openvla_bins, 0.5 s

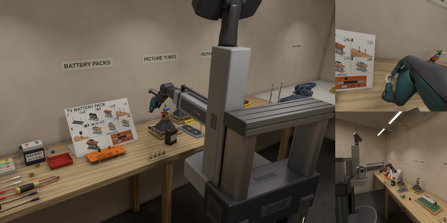R -114 -3 1631, -42 87 27, -14 -36 92, 7, tips 18 27 105, 18 66 105, 7 32 69, -8 29 64, -17 31 57. Base. Camera 1603, 2 -93 -35

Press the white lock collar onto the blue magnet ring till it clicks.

189 95 190 128 141 132 0 128 128 128 128 128 128 128 128 128 128 128 128 128 128 128 128 128 128
